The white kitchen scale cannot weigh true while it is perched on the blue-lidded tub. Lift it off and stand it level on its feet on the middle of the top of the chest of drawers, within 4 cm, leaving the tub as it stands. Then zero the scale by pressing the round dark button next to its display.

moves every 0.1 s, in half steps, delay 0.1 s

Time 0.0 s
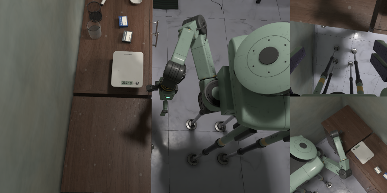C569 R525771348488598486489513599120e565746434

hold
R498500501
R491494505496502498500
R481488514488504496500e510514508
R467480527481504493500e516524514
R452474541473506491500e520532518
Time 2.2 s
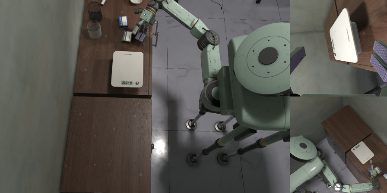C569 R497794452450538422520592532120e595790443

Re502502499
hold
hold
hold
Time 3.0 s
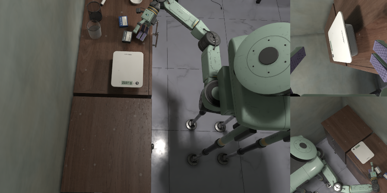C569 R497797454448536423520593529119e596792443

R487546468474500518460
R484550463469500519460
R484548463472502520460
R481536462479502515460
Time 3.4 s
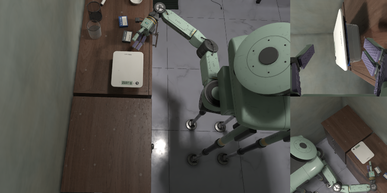C569 R495806447445514418508599511089e597808439

R479522461486500508466
R475508459
R471504457498500501477
R476500465
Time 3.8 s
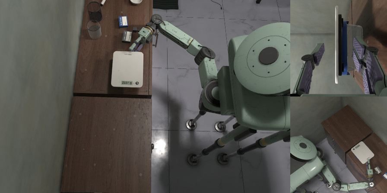C569 R490812439444500417500600500052e596819435

R483500475
R490500487
hold
hold
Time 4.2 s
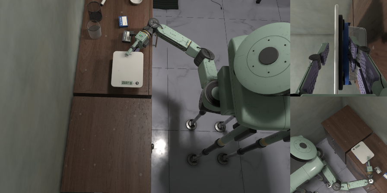C569 R486812433443500418500600500038e596821434

hold
R502500499500500500462
hold
hold
hold
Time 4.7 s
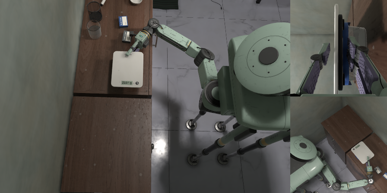C569 R486812433443500418500600500030e596821434

hold
hold
hold
hold
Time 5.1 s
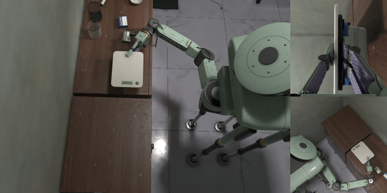C569 R486812433443500418500600500014e596821434

hold
hold
R500494500
R498486501
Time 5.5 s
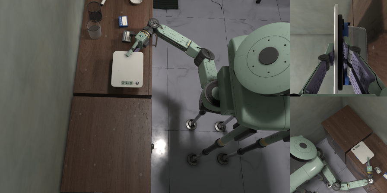C569 R486812433443500418500600500013e596821434

R501470502
R500452500
R500452500
R500472500496500500500
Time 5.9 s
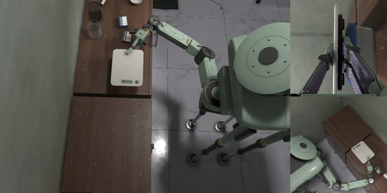C569 R486805433443502418500600502013e596818436

hold
hold
hold
R497490480496502500500
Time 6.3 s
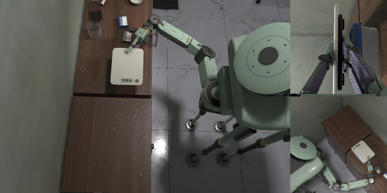C569 R486803433444501417500600501013e596817436

R492482456
R489472429497504502500
R487468414498506501500e528508492
R486472408498506501500e526504493
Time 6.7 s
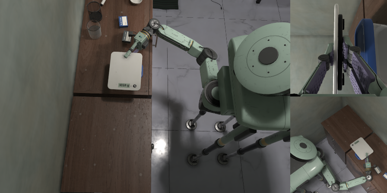C569 R484799422441500420500600500013e599819435

R485478403500504500500e519508493
R485488406500504500500
R485494406500506500500
R485498403503506501500
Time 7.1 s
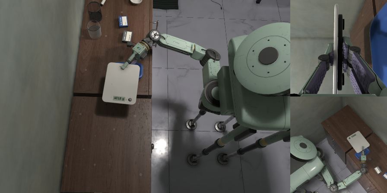C569 R481796402437502423501600502013e604820433

R485500403503506501500
R484504402502504499500
R485506403502504499500
R485512406504506500500
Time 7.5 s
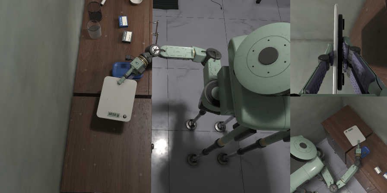C569 R477796382433505426501600506013e606819434

R485520403504506500500
R487526410504504500500
R484534409504504500500
R484536413503504498500
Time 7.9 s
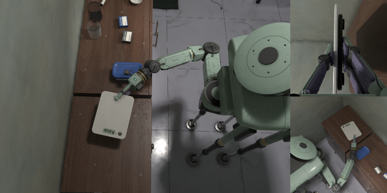C569 R474801362429509430502599510013e602810438

R488538416503504498500
R489538413504504500500e384326517
R486540412506504499500e357336492
R488538423506502499500e370396476
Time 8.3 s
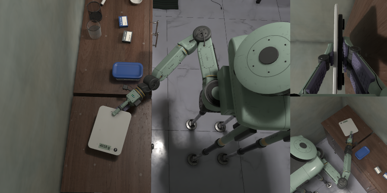C569 R471809344426512434503599514013e584781444

R489538441505502497500e402454474
R493528466502500499500e443494483
R498526485503500501514e477520497
R500518500498500497500e496518500
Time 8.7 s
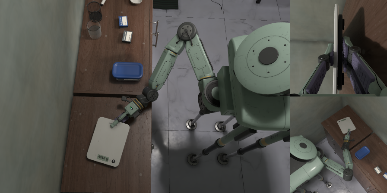C569 R469817333425516436506598518013e562765438

R499506503491500489500e508512505
R498502504494502490500e517532508
Re528558515
Re533572515
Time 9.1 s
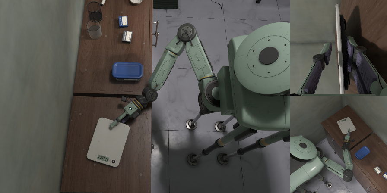C569 R469819333425518437511598515028e562769439

Re529572508
Re528566507
Re523556503
Re519550500
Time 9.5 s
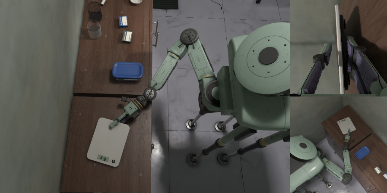C569 R469819334425518436511598515028e568784442

Re518548498
Re517546497
Re516544495
Re516544495
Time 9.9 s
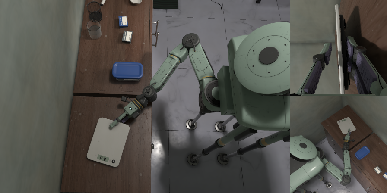C569 R469819334425518436511598515028e572795441

Re515544493
Re515548491
Re516550488
Re517554485
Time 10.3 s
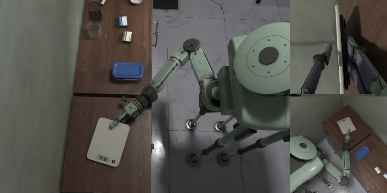C569 R469819334425518436511598515028e576804440

R500500500500500496512e510538489
R504500502505500485500e492488502
R505500504510500478500
R506500506515500474500
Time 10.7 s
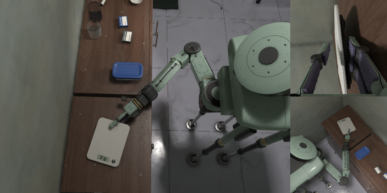C569 R469819334426524437518597517038e577810438

R506502506519500474500
R506502506524500474500
R505502504524500474500
R505504504522500475500
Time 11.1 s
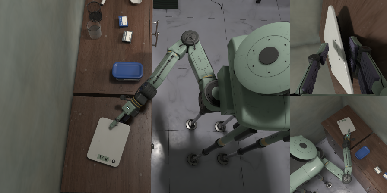C569 R471820335433547442535588531040e569788441

R505504504517500478500
R502500503509500488500
hold
R500500500
